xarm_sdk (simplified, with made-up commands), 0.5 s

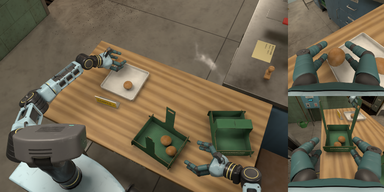R 371 -291 170, 13 91 -40, 99 -14 0, 79, tips 18 -48 131, 19 48 131, -19 48 131, -19 -48 132. L 713 266 90, 75 -38 -54, -53 -84 -15, 41, tips 19 29 131, 19 -29 131, -19 -30 131, -19 31 131. Base. Camera -11 -300 1159, 46 27 -85, 47 -88 -3
right.set_servo_cartesian([370.9, -290.6, 170.3, 179.8, -66.2, 81.9])
right.set_gripper_position(604)
right.move_thumb(18.5, -48.0, 131.2)
right.move_index(18.6, 47.6, 131.3)
right.move_middle(-18.6, 47.7, 131.3)
right.move_ring(-18.6, -47.7, 131.6)
left.set_servo_cartesian([713.2, 266.2, 90.4, -165.0, -55.7, -44.6])
left.set_gripper_position(314)
left.move_thumb(18.6, 28.8, 131.1)
left.move_index(18.6, -28.6, 130.9)
left.move_middle(-18.6, -29.9, 131.0)
left.move_ring(-18.6, 30.8, 131.4)
base.move(0.0, 0.0, 0.0)

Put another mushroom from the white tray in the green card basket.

right.set_servo_cartesian([370.9, -290.6, 170.4, 179.8, -66.2, 81.9])
right.set_gripper_position(607)
right.move_thumb(18.2, -47.2, 131.2)
right.move_index(18.6, 47.8, 130.4)
right.move_middle(-18.6, 48.5, 130.4)
right.move_ring(-18.6, -48.1, 131.6)
left.set_servo_cartesian([712.4, 264.5, 93.8, -165.1, -55.7, -44.8])
left.set_gripper_position(318)
left.move_thumb(18.6, 29.1, 131.1)
left.move_index(18.6, -29.0, 131.0)
left.move_middle(-18.6, -25.9, 131.0)
left.move_ring(-18.6, 25.5, 131.0)
base.move(-0.1, -0.1, 0.0)
